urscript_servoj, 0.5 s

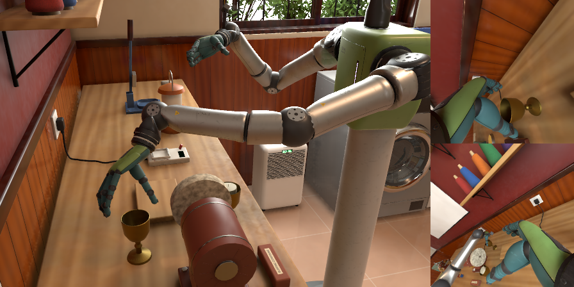R joints 40 37 -12 112 83 -63 68, 544 -120 372, -6 97 -23, 100 5 -7, 96, tips 15 -12 123, 21 106 124, 4 106 125, -13 107 122, -28 104 102. L joints 74 21 -62 41 18 -79 30, 759 381 132, -19 49 -85, -93 -37 0, 96, tips 15 10 124, 21 -103 125, 4 -103 125, -12 -104 122, -28 -103 103. Camera 621 1137 642, -7 -90 -43, -100 8 0
servoj([0.7015, 0.6502, -0.2090, 1.9577, 1.4426, -1.0973, 1.1851]) # right
rq_move(0) # right
set_thumb([0.015, -0.012, 0.123]) # right
set_index([0.021, 0.106, 0.124]) # right
set_middle([0.004, 0.106, 0.125]) # right
set_ring([-0.013, 0.107, 0.122]) # right
set_little([-0.028, 0.104, 0.102]) # right
servoj([1.2906, 0.3638, -1.0737, 0.7223, 0.3066, -1.3867, 0.5270]) # left
rq_move(0) # left
set_thumb([0.015, 0.010, 0.124]) # left
set_index([0.021, -0.103, 0.125]) # left
set_middle([0.004, -0.103, 0.125]) # left
set_ring([-0.012, -0.104, 0.122]) # left
set_little([-0.028, -0.103, 0.103]) # left

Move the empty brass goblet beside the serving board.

servoj([1.2416, 0.3901, -1.0673, 0.6873, 0.3018, -1.2832, 0.5113]) # left
rq_move(44) # left
set_thumb([0.015, 0.000, 0.125]) # left
set_index([0.021, -0.092, 0.125]) # left
set_middle([0.004, -0.094, 0.125]) # left
set_ring([-0.012, -0.094, 0.122]) # left
set_little([-0.028, -0.097, 0.106]) # left
